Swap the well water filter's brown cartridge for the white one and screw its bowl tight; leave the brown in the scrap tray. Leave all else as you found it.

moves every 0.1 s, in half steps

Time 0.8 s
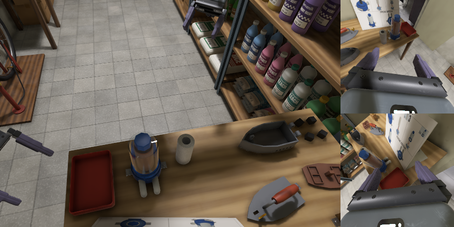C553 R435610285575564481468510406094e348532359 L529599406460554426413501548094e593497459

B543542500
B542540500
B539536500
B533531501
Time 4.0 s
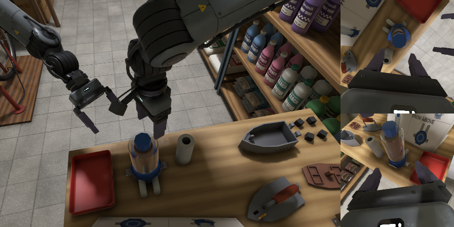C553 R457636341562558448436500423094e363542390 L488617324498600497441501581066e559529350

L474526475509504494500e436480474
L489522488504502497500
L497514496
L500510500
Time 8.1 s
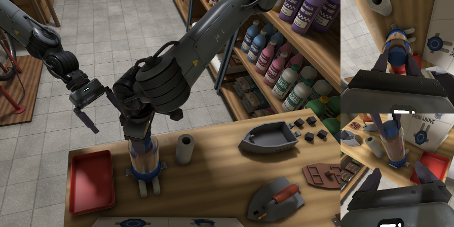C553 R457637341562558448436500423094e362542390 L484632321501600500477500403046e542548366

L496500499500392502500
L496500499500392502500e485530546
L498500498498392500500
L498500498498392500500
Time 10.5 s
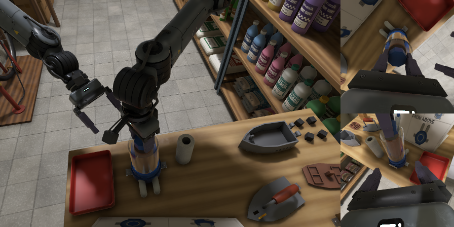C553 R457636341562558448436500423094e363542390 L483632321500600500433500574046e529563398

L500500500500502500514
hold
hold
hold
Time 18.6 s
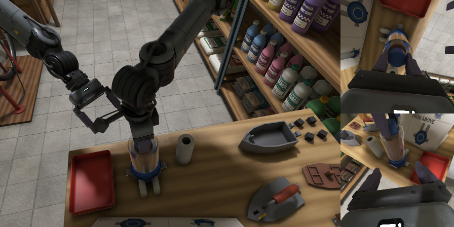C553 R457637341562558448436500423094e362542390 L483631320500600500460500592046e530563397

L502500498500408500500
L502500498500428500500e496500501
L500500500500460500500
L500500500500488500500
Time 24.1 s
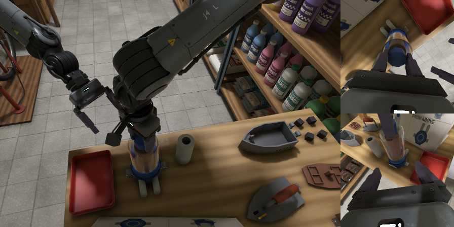C553 R457636341562558448436500423094e362542390 L483631320500600500425500566047e543531350

L500498500500500500490
L500498500500500500490
L500498500500486500490
L500498500500466500500
L500498498500440500500
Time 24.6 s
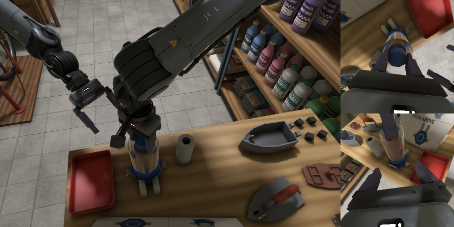C553 R457636341562558448436500423094e362542390 L483631320500600500417500556046e544532350

L500498500500414500500
L500498500500398500500
L498498500500394500500
L498498500500394500500
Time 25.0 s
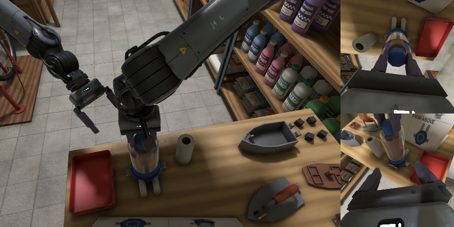C553 R457636341562558448436500423094e362542390 L484631320500600500403500476046e544537355

L498498498500394500500
L498498498500394500500
L498498498500394500500
L496498499500394500500
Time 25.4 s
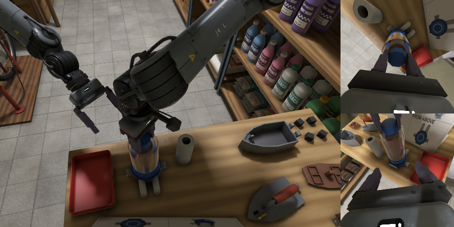C553 R457637341562558448436500423094e362542390 L484631320500600500443500418046e544543360

L496498499500394500500
L496498499500394500500
L495498497500394500500
L495498497500394502500e484528540
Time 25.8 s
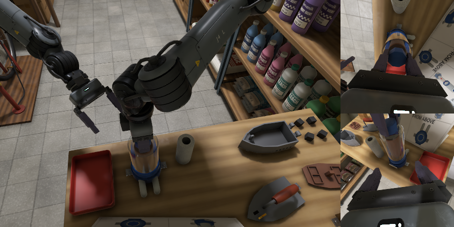C553 R457637341562558448436500423094e362542390 L484631321501600500530500405046e541549367

L495498497500394502500
L495498497498394502500
L495498497498394502500
L497498495498394500500
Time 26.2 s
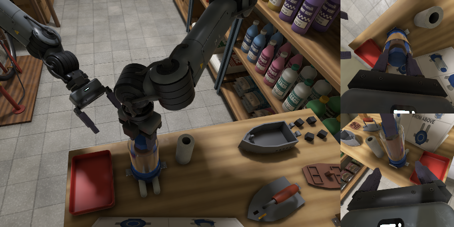C553 R457637341562558448436500423094e363542390 L484631321500600500590500457046e537555377

L497498495498394500500
L497498495498394500500
L497498495498394500500
L499496494498394500500
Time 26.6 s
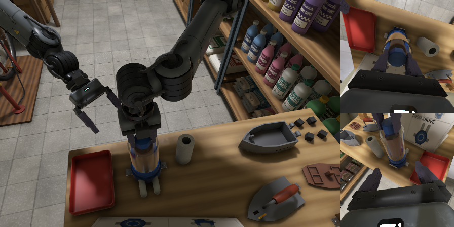C553 R457637341562558448436500423094e363542390 L484630321500600500593500537046e534560387

L499496494500394500500
L499494494500394500500
L499494496500394500500
L499494496500396500500
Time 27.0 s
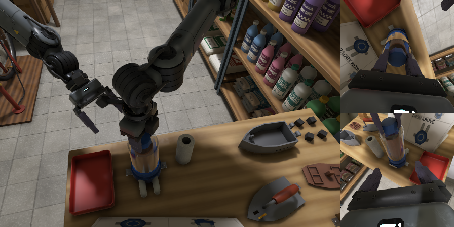C553 R457637341562558448436500423094e363542390 L483630321500600500536500593046e532562394

L499492496500396500500
L501492496500396500500
L501490496500394500500
L500490498500406500500
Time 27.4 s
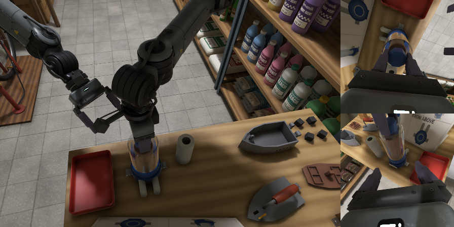C553 R457637341562558448436500423094e362542390 L483630321500600500458500591046e530563397

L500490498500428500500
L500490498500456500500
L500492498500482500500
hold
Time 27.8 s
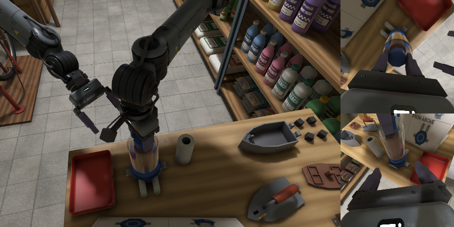C553 R457636341562558448436500423094e363541390 L483629320500600500434500575046e528562398

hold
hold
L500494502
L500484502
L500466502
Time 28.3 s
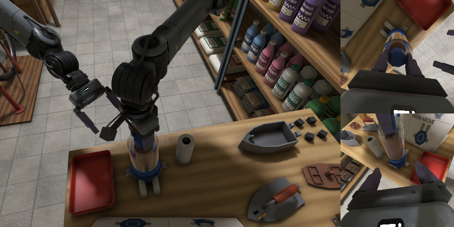C553 R457637341562558448436500423094e363542390 L483628321500600500434500575047e528563398

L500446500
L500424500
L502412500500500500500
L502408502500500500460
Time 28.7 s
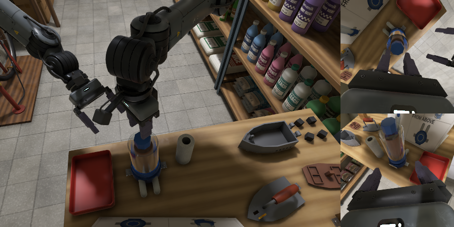C553 R457636341562558448436500423094e363542390 L483612320500600499434500575036e531563397

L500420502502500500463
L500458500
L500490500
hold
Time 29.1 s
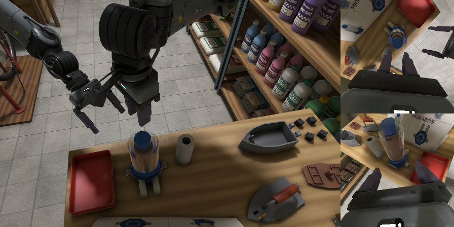C553 R457637341562558448436500423094e363542390 L484601321500600500434500575024e532562395

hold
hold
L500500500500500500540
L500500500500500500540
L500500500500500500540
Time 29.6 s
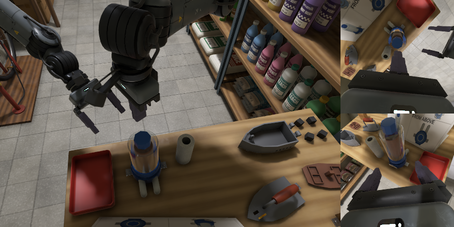C553 R457636341562558448436500423094e363542390 L484601321500600500434500575000e532562395

L500500500500500500540
L500500500500500500540
L500500500500500500540
L500500500500500500540
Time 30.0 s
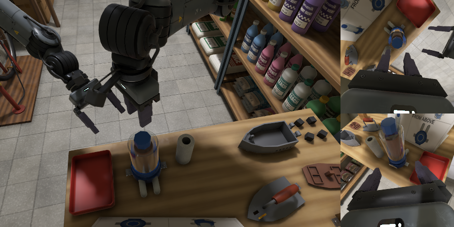C553 R457637341562558448436500423094e363542390 L484601321500600500434500575045e532562395

L500500500500500500532
hold
hold
hold
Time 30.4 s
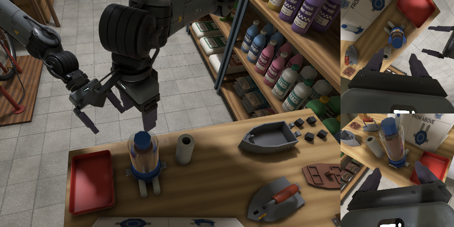C553 R457636341562558448436500423094e363542390 L484601321500600500434500575070e532562395

L500510500
L500522500
L500542500500502500500
L500558500500504500500
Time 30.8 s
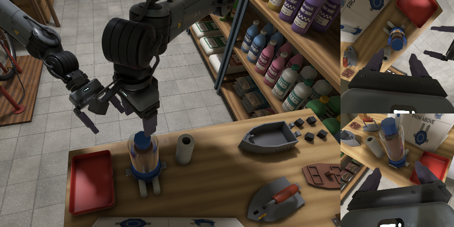C553 R457636341562558448436500423094e363542390 L484607321500600500435500576070e531562396

L500564500
L500562500498502500500
L500548500
L500528500500502500500
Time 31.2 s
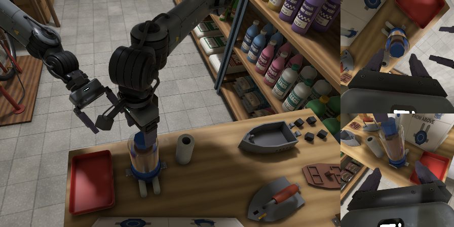C553 R457637341562558448436500423094e363542390 L484620321500600500436500577070e530563398

L500512500
hold
L500500500
hold
hold
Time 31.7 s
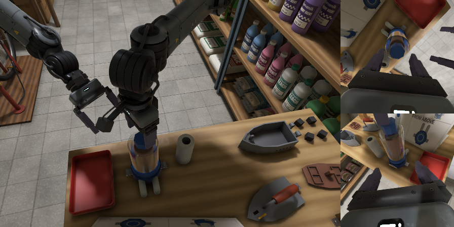C553 R457636341562558448436500423094e363542390 L483621321500600500437500577070e530563398

L500504500
L500512500
L500522500500502500500
L500528500
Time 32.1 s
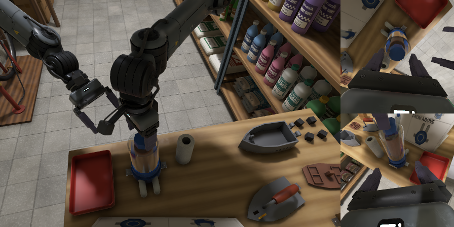C553 R457636341562558448436500423094e363542390 L483625321500600500437500578070e529563398

L500530500
L500528500
L500520500
L500510500
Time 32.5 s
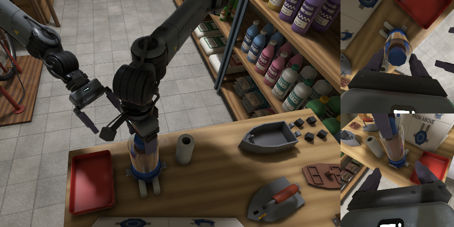C553 R457636341562558448436500423094e363542390 L483630321500600500437500578070e528562398

L500504500
hold
hold
L500500500500500500491
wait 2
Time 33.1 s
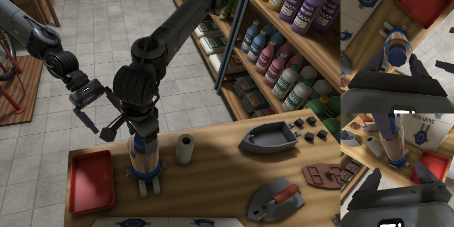C553 R457636341562558448436500423094e363542390 L483630321500600500437500578067e528562398

hold
hold
hold
L500500500500504500500
L500500498500522500500
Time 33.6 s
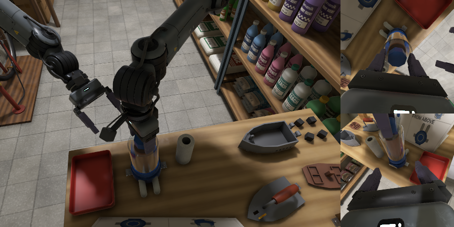C553 R457636341562558448436500423094e363542390 L483630321500600500438500579061e528562398

L500500498500546500500
L500500498500572500500
L500498500500588500500
L502498500500578500500e514500491
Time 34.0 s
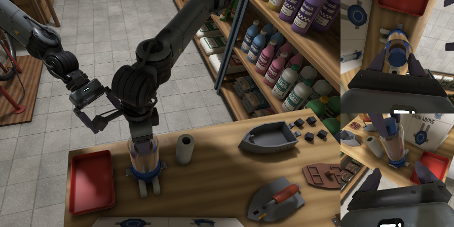C553 R457636341562558448436500423094e363542390 L483630320500600500476500597061e529563397

L500500500500556502500
L500502500500530502500
hold
L500500500
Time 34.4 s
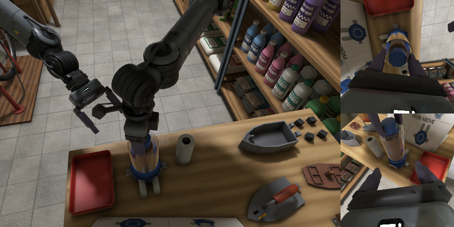C553 R457636341562558448436500423094e363542390 L483630320500600500512500599061e531562396

hold
L500500500500498500460
L500500500500500500460
L500500500500500500460
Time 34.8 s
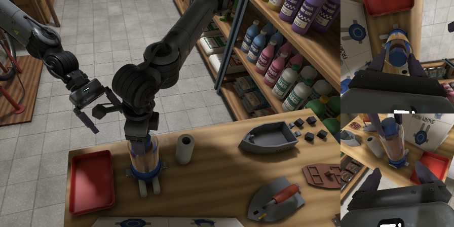C553 R457636341562558448436500423094e363542390 L483630320500600500512500599061e531562396

hold
hold
L500500500500500500460
L500500498500500500490
L500500498500500500490
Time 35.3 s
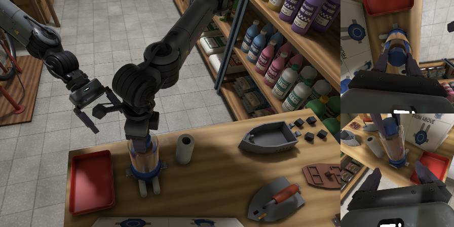C553 R457637341562558448436500423094e363542390 L483630321500600500511500599046e531562396

L500500498500496500490
L500500498500478500500
L500500498500456500500
L500500498500424500500
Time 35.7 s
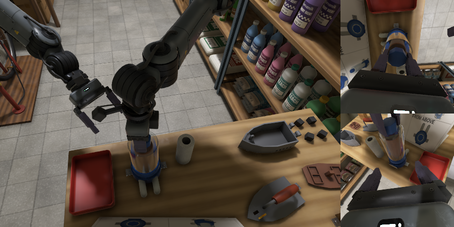C553 R457637341562558448436500423094e363542390 L483630321500600501498499600047e530563397

L500500498498400500500
L498498498500412500500
L500498498500432500500
L500496498500458500500
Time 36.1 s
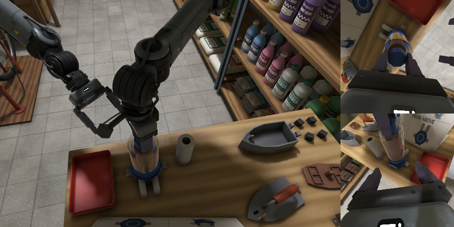C553 R457636341562558448436500423094e363542390 L483630320500600500446500584047e528563398

L502492500
L500492498
hold
hold
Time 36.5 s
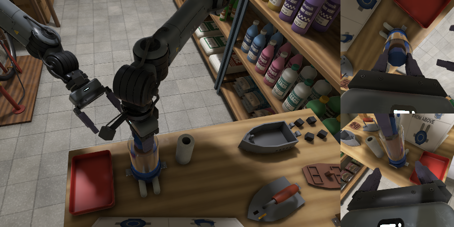C553 R457636341562558448436500423094e362542390 L484630320500600500440500580047e528563398

L500492498500494500514
hold
L500500502
hold
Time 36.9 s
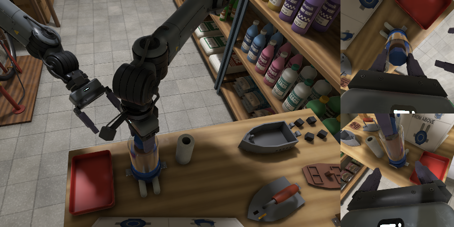C553 R457636341562558448436500423094e363542390 L483629320500600500438500578060e528563398

hold
hold
L500502500500512500500
L500502500500532500500
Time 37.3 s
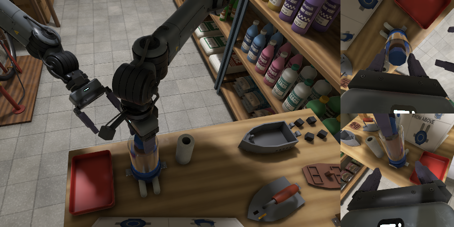C553 R457637341562558448436500423094e363542390 L483629320500600500441500580061e528563398

L502502500500558500500
L500500500500584500500
L500500500500586500500
L500502500500568500500
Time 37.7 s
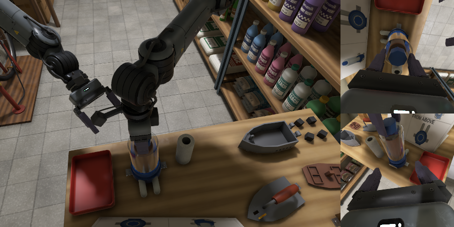C553 R457636341562558448436500423094e363542390 L483629320500600500492500600061e530563397

L500502500500542500500
L500502500502518500500
hold
L500500500
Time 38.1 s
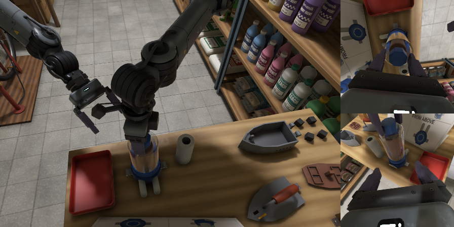C553 R457636341562558448436500423094e363542390 L483630320500600500512500599061e530562396

hold
L500500502500500500460
L500500500500500500460
L500500500500500500460
hold
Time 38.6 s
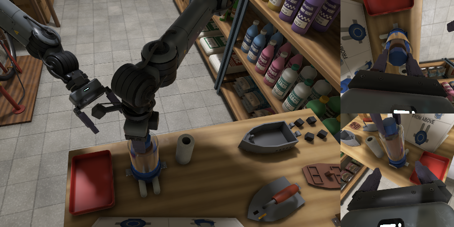C553 R457636341562558448436500423094e363542390 L483630320500600500512500599047e530562396

L500500500500500500460
L500500500500500500490
L500500500500488500490
L500500500500466500490
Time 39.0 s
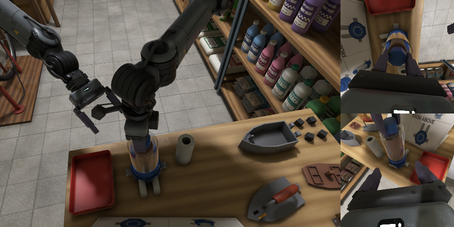C553 R457636341562558448436500423094e363542390 L483630320500600500508500600046e530563397

L500500500500440500500
L500500500500418500500
L500498500500416500500
L500498500500432500500e498500502
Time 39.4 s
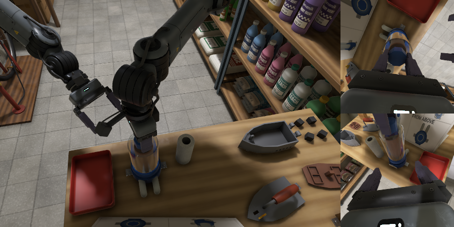C553 R457637341562558448436500423094e363542390 L484630320500600500449500586046e528563398

L500496500500456500500
L500492500
L498492500
L500496498500500500500
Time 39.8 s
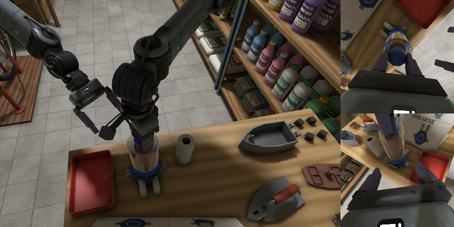C553 R457636341562558448436500423094e363542390 L484629321500600500438500578046e529563398

L500498498
hold
hold
L500492500
L500484500
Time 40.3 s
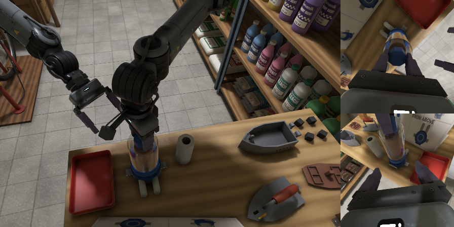C553 R457636341562558448436500423094e363542390 L483629320500600500438500578046e529563398

L500466500
L500444500
L500422500
L500410500
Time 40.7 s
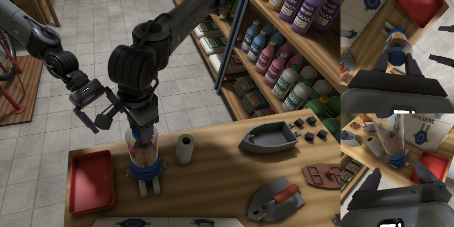C553 R457636341562558448436500423094e363542390 L483619321500600500438500578046e530563398

L500408500
L502412500
L513426503
L526444507e509502504
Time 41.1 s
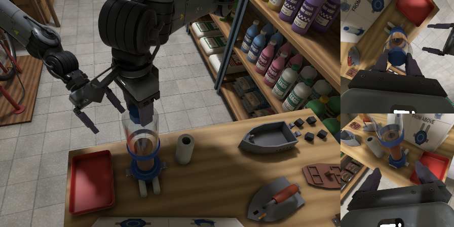C553 R457636341562558448436500423094e363542390 L485598321500600500438500578046e532562395

L544468514
R502500500 L557484519
R507504494 L572494522
R516506487 L581500524
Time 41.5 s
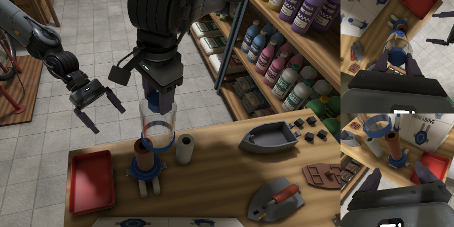C553 R457637340562558448436500423094e363542390 L497593325500600500438500578046e538564401

R532512477500502500500 L585506527
R544518466 L590508529
R559522457500502500500 L594512532
R564524452 L596514531
